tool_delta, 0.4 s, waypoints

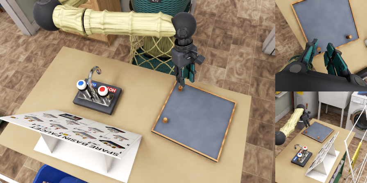R 146 704 451, 13 96 -26, -90 0 -43, 31. Camera 834, -6 87 49, 100 7 0

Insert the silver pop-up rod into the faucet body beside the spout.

R493501521500500500500
